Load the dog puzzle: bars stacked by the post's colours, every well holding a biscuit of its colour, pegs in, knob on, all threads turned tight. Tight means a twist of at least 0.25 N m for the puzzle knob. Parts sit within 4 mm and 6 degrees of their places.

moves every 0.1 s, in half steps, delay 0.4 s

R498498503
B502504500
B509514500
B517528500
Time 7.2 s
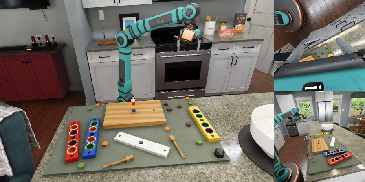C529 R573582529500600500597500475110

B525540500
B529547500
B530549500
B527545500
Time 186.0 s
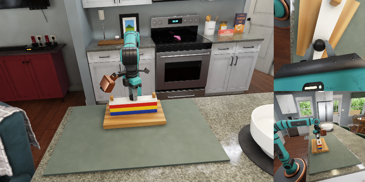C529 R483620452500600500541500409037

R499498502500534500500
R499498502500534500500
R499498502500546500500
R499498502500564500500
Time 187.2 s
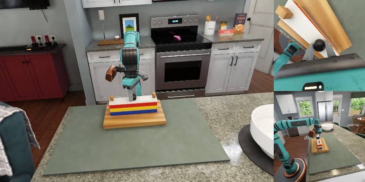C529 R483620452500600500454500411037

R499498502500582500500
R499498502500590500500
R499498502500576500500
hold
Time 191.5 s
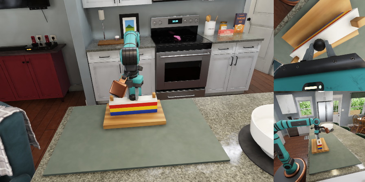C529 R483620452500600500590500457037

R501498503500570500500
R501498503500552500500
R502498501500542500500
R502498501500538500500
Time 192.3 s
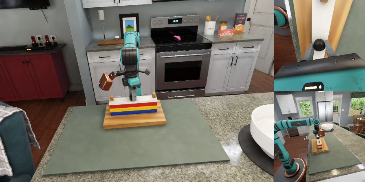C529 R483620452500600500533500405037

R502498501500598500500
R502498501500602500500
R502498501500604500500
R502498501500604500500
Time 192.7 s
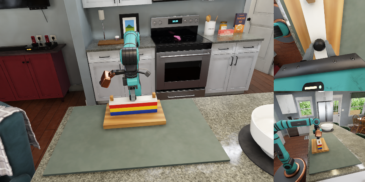C529 R483620452500600500502500400037

R502498501500604500500
R502498501500590500500
R502498501500572500500
R501498503500478500500
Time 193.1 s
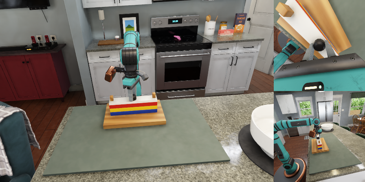C529 R483620452500600500450500414037

hold
hold
hold
hold
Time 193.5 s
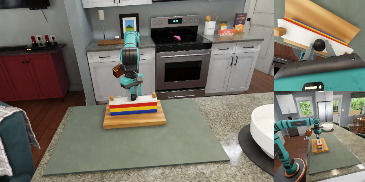C529 R483620452500600500422500437037

R501498503500506500500
R501498503500518500500
R501498503500520500500
hold
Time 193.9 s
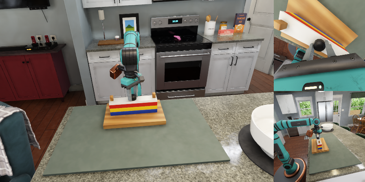C529 R483620452500600500435500424037

hold
R499498502500506500500
hold
hold
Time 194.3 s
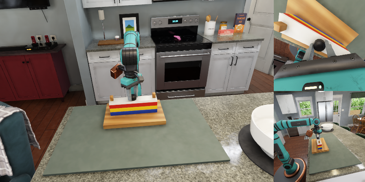C529 R483620452500600500431500428037

R501498503500504500521
hold
hold
hold
R499494502
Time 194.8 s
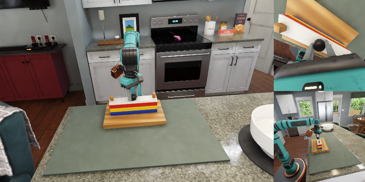C529 R483620452500600500430500429041

R499476502
R499454502500500500540
R499426502500500500540
R501406503500500500540
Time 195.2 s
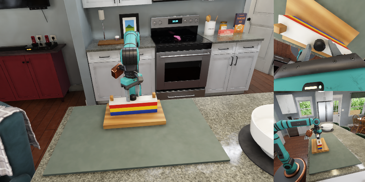C529 R483620452500600500429500430058

R501398503500500500522
R501400503
R501414503
R501432503
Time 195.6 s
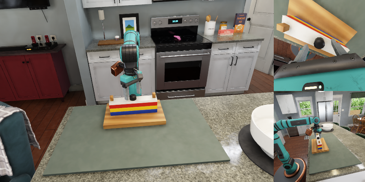C529 R483614452500600501429500430097

R499456502
hold
hold
hold
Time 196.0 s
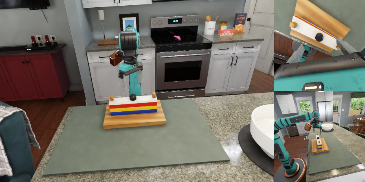C529 R483599452500600500429500430110

R499496504
hold
hold
hold
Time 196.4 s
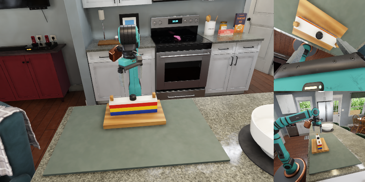C529 R483596452500600501429500430110

hold
hold
hold
hold
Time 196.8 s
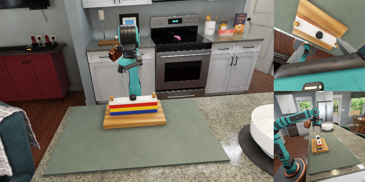C529 R483595453500600501429500430110

hold
hold
hold
hold
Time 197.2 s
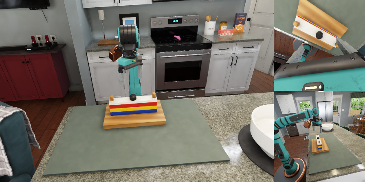C529 R483595453500600501429500430110

hold
hold
hold
hold
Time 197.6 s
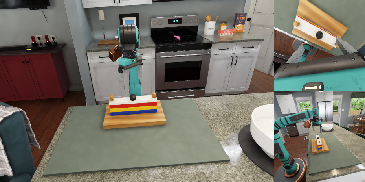C529 R483595453500600501429500430110

done
